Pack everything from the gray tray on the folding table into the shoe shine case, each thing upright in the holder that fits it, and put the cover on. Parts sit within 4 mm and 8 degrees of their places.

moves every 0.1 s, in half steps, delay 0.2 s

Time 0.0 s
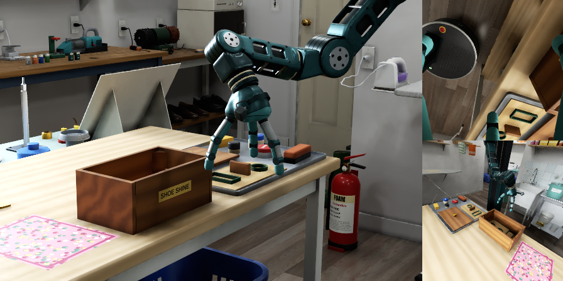C513 R521595610500600500427500568148t500416653i573542653m427542653e567544649

hold
R490498508500502500500t500506500i495497500m505497500
R476494522499506503500t500512500i490494500m510494500
R457490541496512506500t500511500i490494500m510494500
R441486560495518508500t500509500i491495500m509495500
R432484576496522508500t500506500i491495500m509495500
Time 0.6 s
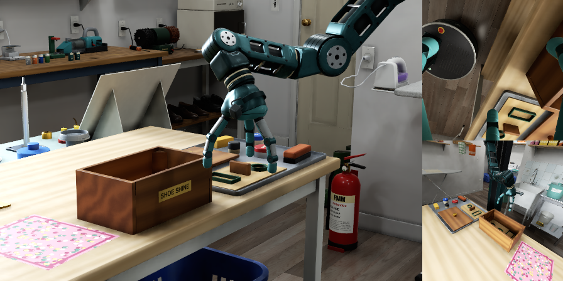C513 R518594612499600500428500570134t500425653i565538653m435538653e566543650

R429484585496524508500t500505500i491495500m509495500
R435486592497524510500t500505500i491495500m509495500
R441488596497524510500t500507500i491495500m509495500
R448490598499522509500t500508500i491495500m509495500
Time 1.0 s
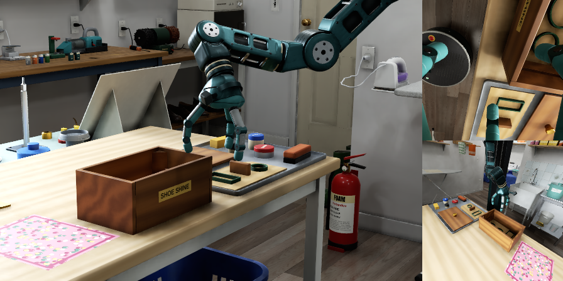C513 R504591628493600497440499580112t500433653i555531653m445531653e561541658

R452490603498522507500t500508500i490494500m510494500
R460492606498522507500t500508500i490494500m510494500
R467496608500522506500t500508500i490494500m510494500
R474498610500522506500t500508500i491495500m509495500
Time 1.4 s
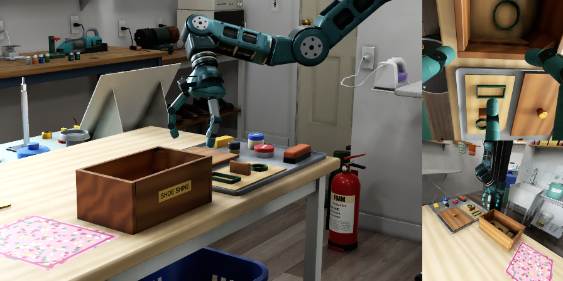C513 R493589648487599497454497589089t500442653i544525653m456525653e558540669

R479500612500522506500t500509500i495497500m505497500
R487502611499522504500t500512500i497498500m503498500
R494502611501522504500t500501499i497498499m503498499
R500504611501522504500t500509498i486492496m514492496
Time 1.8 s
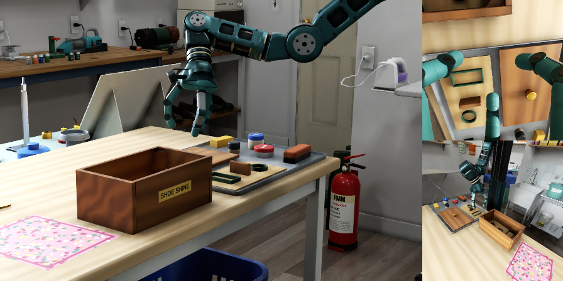C513 R488589671483598498469496595068t500453653i535520653m465520653e557539680

R507506612501522504500t500504500i499500500m501500500
R515510612501522502500t500508499i494496498m506496498
R523512609501522502500t500501501i507504502m493504502
R528514607501522502500i505503501m495503501
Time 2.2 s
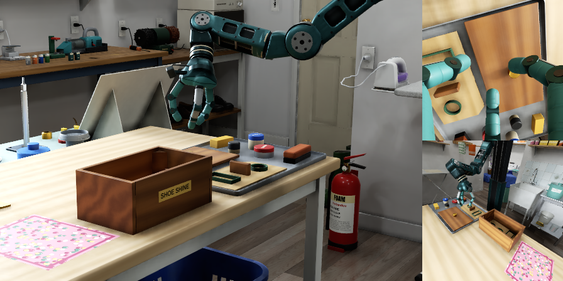C513 R488590694480598501484495599052t500461652i528516651m472516651e559539691

R535516607500520500500
R542518604500520500500
R547520600500522500500
R554522595499522498500
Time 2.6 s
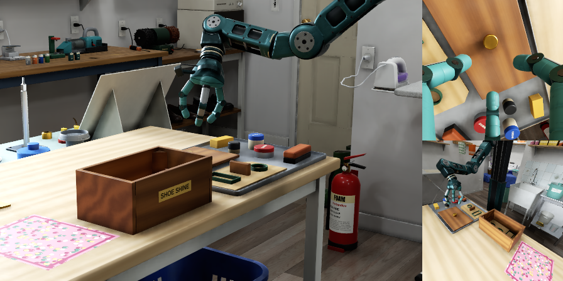C513 R494593716480598504499496600059t500462653i533519652m467519652e564540701

R560522593499522498500
R564526587499520498500
R569528583499520498500
R576530579499520496500
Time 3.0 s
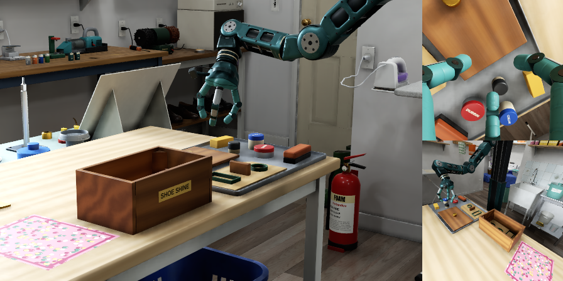C513 R506598736482598506514497599060t500462653i533519652m467519652e571541710

R582532572497520497500
R583532563497520497500
R582532555497520497500
R569526543497516497500
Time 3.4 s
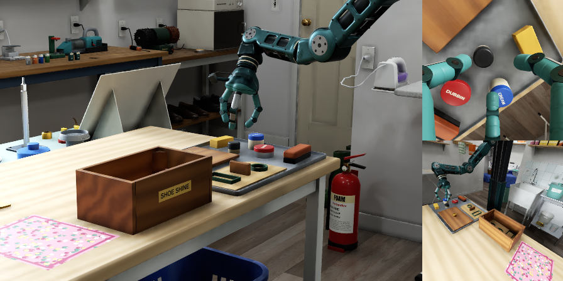C513 R522604752484599506528498596060t500462653i533519652m467519652e579543716

R553522528497512497500
R529512515
R513506506499504498500
R503500501
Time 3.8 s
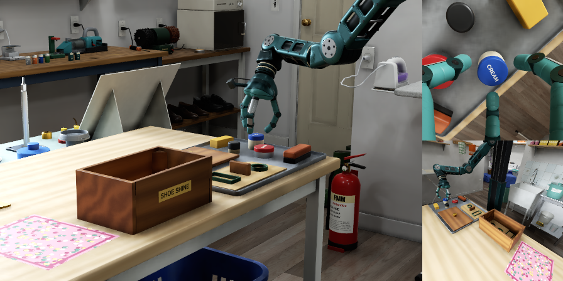C513 R535609760487599505538500592060t500462653i533519652m467519652e587546719

hold
hold
R500510500
R498524501500498500500t500501500i499500500m501500500
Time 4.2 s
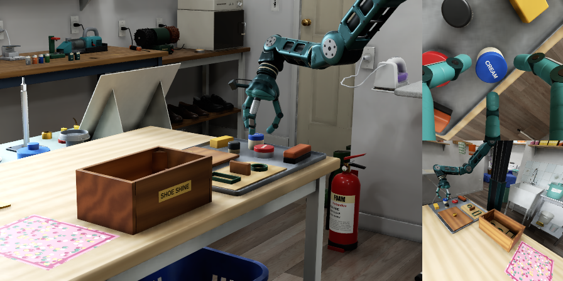C513 R535610760487599505539500592060t500462653i533519652m467519652e588546720

R498532501t500502500i499499500m501499500
R500530500t500505499i494496499m506496499
R502522499t500503500i498499500m502499500
Rt500504499i496498499m504498499
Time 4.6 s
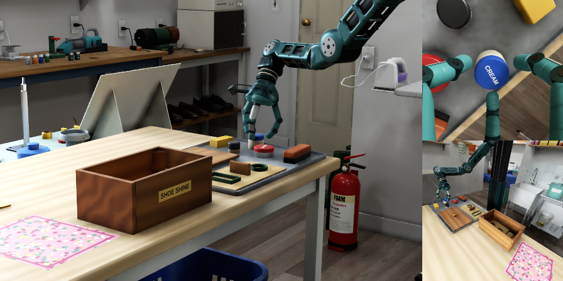C513 R535614760487599505538500592058t500463653i532519652m468519652e587545721

Rt500508498i491495497m509495497
Rt500500501i500500501m500500501
Rt500503501i498499501m502499501
Rt500501500i499499500m501500500
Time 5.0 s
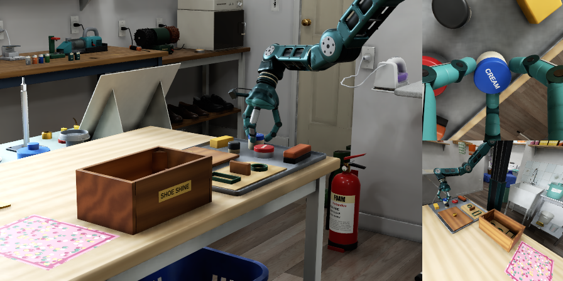C513 R536616760487599505538500592043t500470651i526515651m474515651e587545721

Rt500508498i490494497m509495497
Rt500512496i485491494m515491494
Rt500512496m515491494
hold
hold
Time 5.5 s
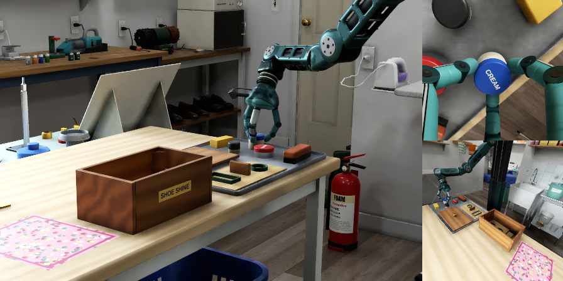C513 R536616760487599505538500592040t500471652i525514652m475514651e587545721

R498480501
R498458501500502500500
R497438497500512500500
R497428492499524498500
R493424488499534498500
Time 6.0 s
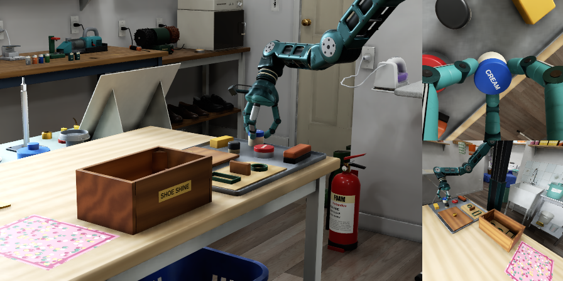C513 R535612760487599505539500592040t500472652i525514652m475514651e587545720

R489430483499538498500
R482438475500538500500
R478444468500538500500
R474452458500538500500
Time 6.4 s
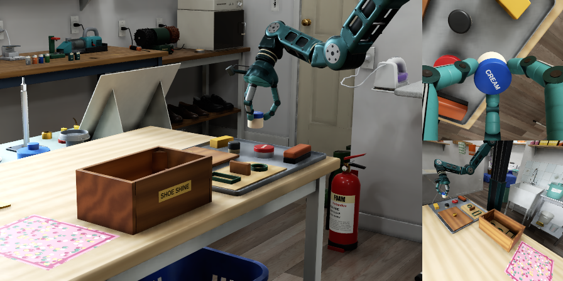C513 R534598758490599508557500582040t500472652i525514652m475514651e589549716

R468460454500540500500
R466472448500540500500
R463480445500538500500
R464488443500536500500
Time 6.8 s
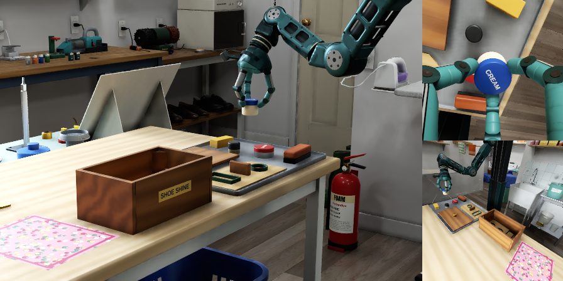C513 R529588750492599511577499563040t500472652i525514652m475514651e589552709

R464492447501534502500
R470496453501524502500
R476498464501514502500
R486500480
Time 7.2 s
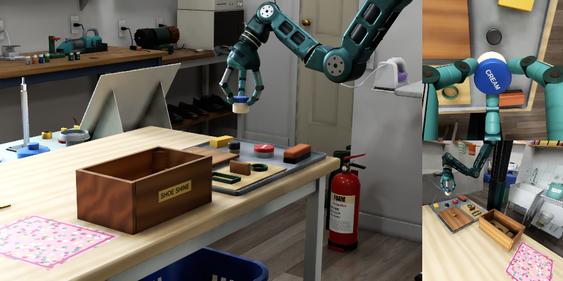C513 R521585739495599513591499541040t500472652i525514652m475514651e587555701

hold
hold
hold
hold
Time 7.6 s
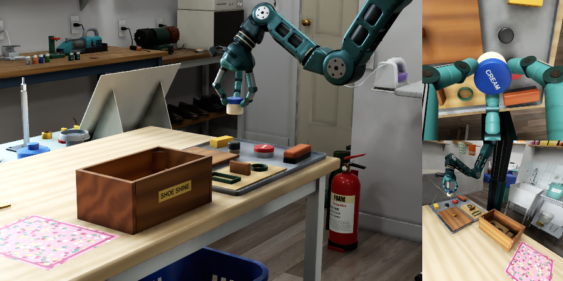C513 R518584734495599513594500535040t500472652i525514652m475514651e586556698

hold
B499500505
B498500514
B496500525
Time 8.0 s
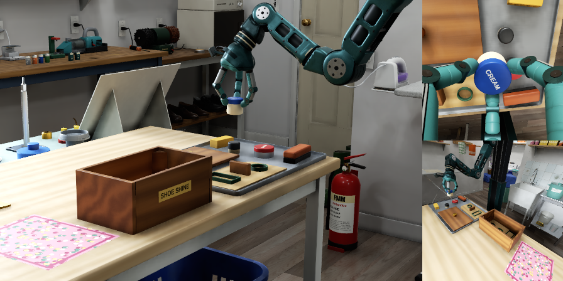C513 R518585734495599513593500536040t500472652i525514652m475514651e586556698

B494500535
R499498496 B492500544
B490500553
B489499562
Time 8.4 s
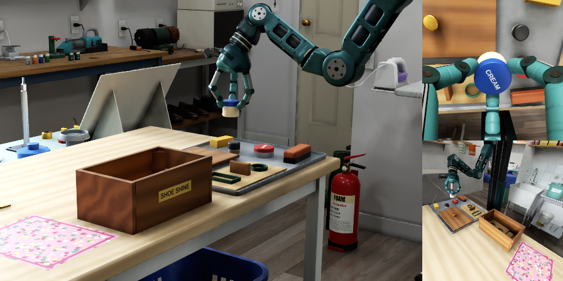C513 R514585724494599513591500542040t500472652i525514652m475514651e585556695

R502498498 B488499569
B487499574
B486499577
B486499582
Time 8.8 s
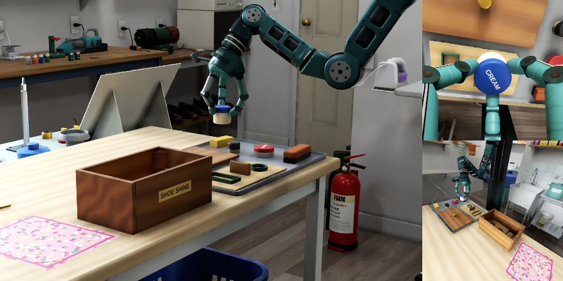C513 R508584698492599511581500558040t500472652i525514652m475514651e583556683

B486499585
R500500498 B485499586
B485499585
B485499583
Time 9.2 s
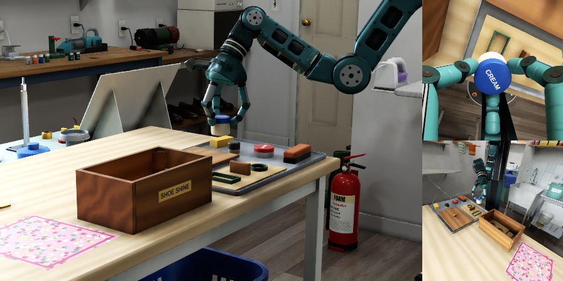C513 R508584664489599509566500576040t500472652i525514652m475514651e584556667

B486499581
B486499578
Ri487492495m513491495 B487499572
B488499565
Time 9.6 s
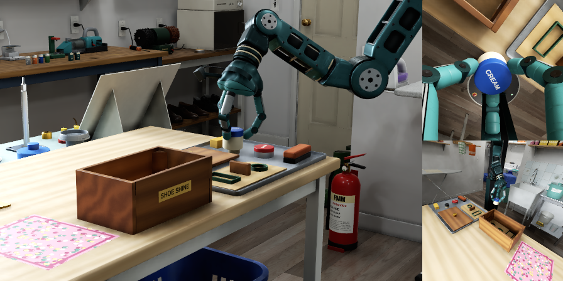C513 R515585630488599507546500589040t500472652i525514652m475514651e589556651

B490499557
R498500504i487492495m513491495 B492499549
R498500503m513491494 B493499540
R498500503m513491494 B495499531
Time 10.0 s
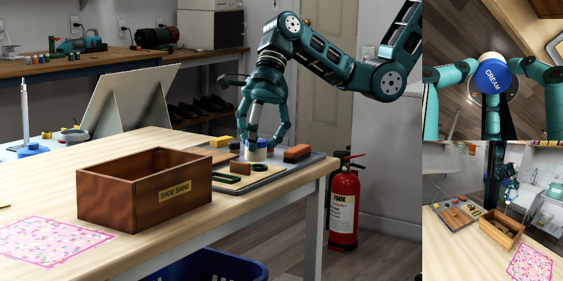C513 R527584606486599504529500596040t500472652i524514652m475514652e596556639

Rm513491494 B496500520
Rm513491494 B498500510
R499500502m513491494 B504500497
Rm513491494 B517499483
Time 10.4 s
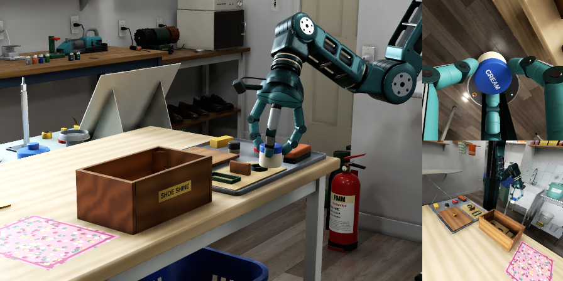C513 R532584597486599503522500598040t500472652i524514652m475514652e600556634

R496500502m513491494 B533499467
R489504502m513491494 B547498455
Rm513491494 B557497446
Rm513491494 B561496439
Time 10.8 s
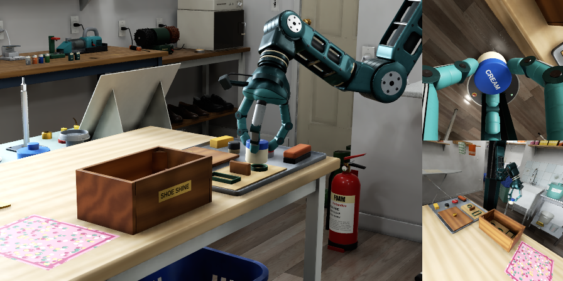C513 R522584603486599504527500596040t500472652i524514652m475514652e593556636

R496500502m513491494 B561496440
Rm513491494 B556497445
Rm513490494 B547498455
Rm513490494 B534499467
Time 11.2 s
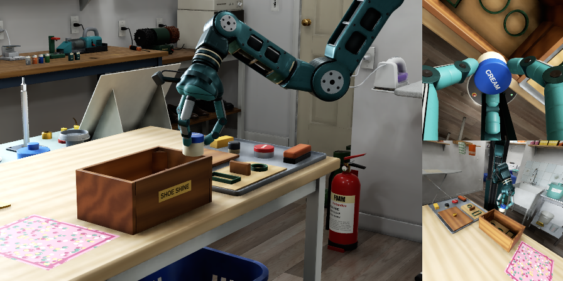C513 R489585624488599506544500590040t500472652i524514652m475514652e567556643

Rm513490494 B518499482
R508496496m513490494
R510496495m513490494
Ri487492495m513490494
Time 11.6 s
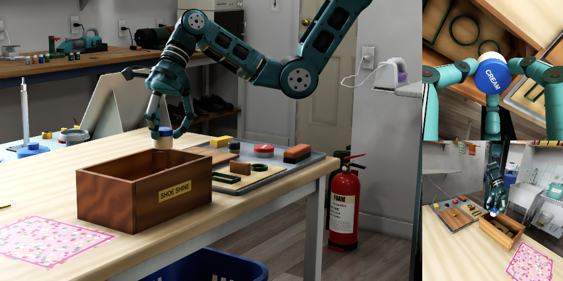C513 R474585636489599507551500586040t500472652i525514652m475514652e551556650

Ri487492495m513490494
Ri487492494m513490494
Ri487492494m513490494
R498500499i487492494m513490494
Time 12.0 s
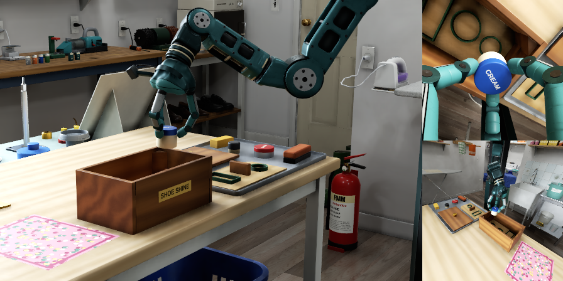C513 R477584635488599507550500586040t500472652i525514652m475514652e552556649

Ri487492495m513490494
Ri487492495m513490494
Ri487492495m513490494
R499504502i487492495m513490494
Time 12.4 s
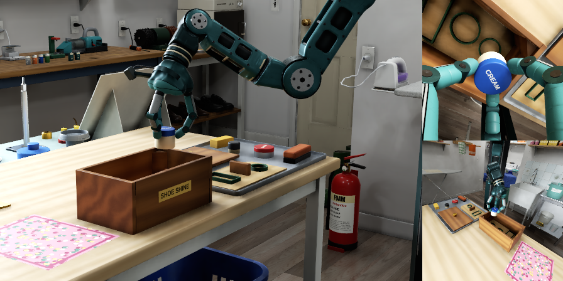C513 R476585635488599507551500586040t500472652i524514652m475514652e552556650

R499524504i487492495m513490494
R503546505500502500500i487492495m513490494
R505568504i487492494m513490494
R506582502i487491494m513490494
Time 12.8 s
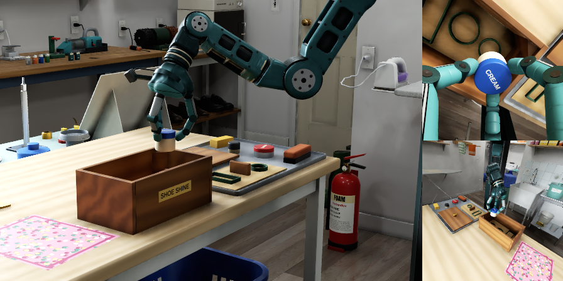C513 R476588636488599507551500586040t500472652i525514652m475514652e552556650

R504588501m513490494
R502582501i487492495m513490494
R500562500i487492495m513490494
R500542500i487492495m513490494
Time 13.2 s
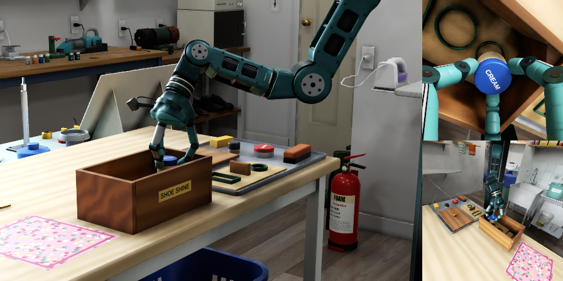C513 R477604636488599507551500586040t500472652i524514652m475514652e557559650

R500530500i487491495m513490494
R500524500i487491495m513490494
Ri487491494m513490494
R500502500i487491494m513490494
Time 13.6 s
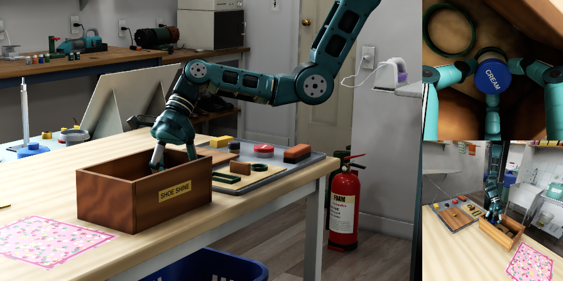C513 R477613636488599507551500586040t500472652i524514652m475514652e559559650

Ri487491494m513490494
Ri487491494m513490494
R500500500t500508497i491494496m509493496
Rt500502499i497498499m503498499
Rt500499500i501500500m499500500
Rt500499500i501501500m499501500
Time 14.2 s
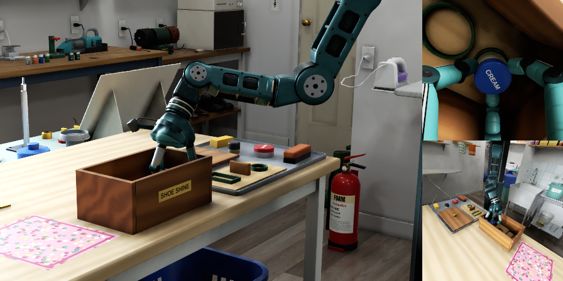C513 R477614636488599507551500586040t500471652i524514652m475514652e559559650

Rt500498500i501501500m498501500
Rt500498500i502501500m498501500
Rt500497500i502501500m497501500
Ri502501500
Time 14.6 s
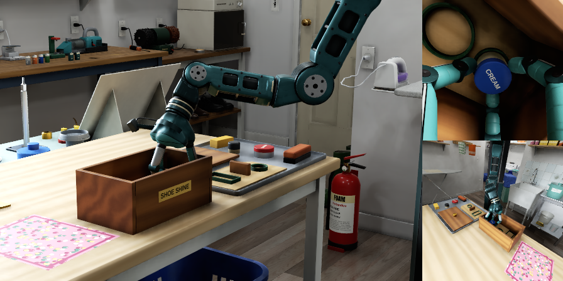C513 R477614636488599507551500586045t500469652i527515652m473515652e559559650

Rt500498500i502501500
Ri502501500m499501500
R500496500t500499500
R500478500
R500456500
R500426500
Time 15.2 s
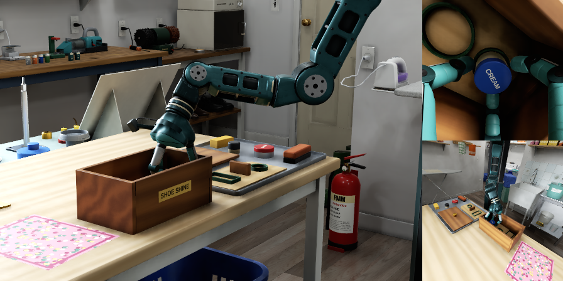C513 R477614636488599507551500586052t500466652i530517652m471517652e559559650

R503408505
R514410526499502497500
R529430550499506497500t500496500i503502500m496502500
R546464575499510497500t500491500i508505500m492505500
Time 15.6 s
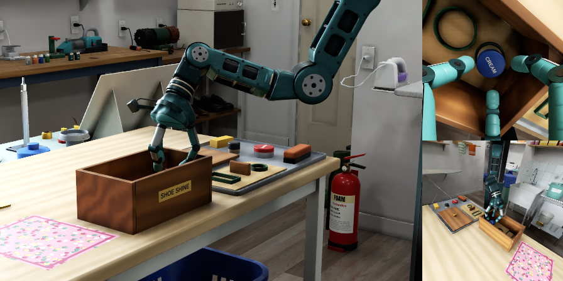C513 R477603636487599507551500586052t500465652i530517652m470517652e558559650

R555488593497512497500t500491500m492505500
R562500599497514497500
R560500598497516497500
R560502598497516497500
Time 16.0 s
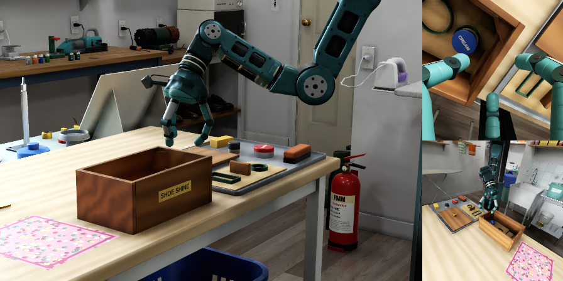C513 R485591650489599506556501583067t500458652i536521652m464521652e562561655

R558500598497516497500
R560500598497516495500
R560500598499516496500
R560502598499518496500
